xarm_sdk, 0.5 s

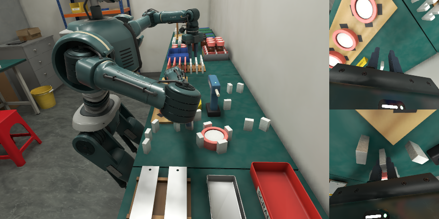R 356 -86 36, 29 -20 -94, 55 84 -1, 14. L 383 359 186, 1 -1 -100, 87 50 1, 25. Base. Camera 351 -745 513, -12 84 -52, 99 9 -8
right.set_servo_cartesian([356.2, -86.5, 36.5, -179.6, 20.5, 147.1])
right.set_gripper_position(104)
left.set_servo_cartesian([382.7, 358.8, 185.7, 179.7, 1.1, 120.1])
left.set_gripper_position(193)
base.move(0.0, 0.0, 0.0)

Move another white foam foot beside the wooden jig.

right.set_servo_cartesian([356.3, -86.6, 34.8, -179.6, 20.4, 147.1])
right.set_gripper_position(228)
left.set_servo_cartesian([382.7, 358.7, 185.6, 179.7, 1.1, 120.1])
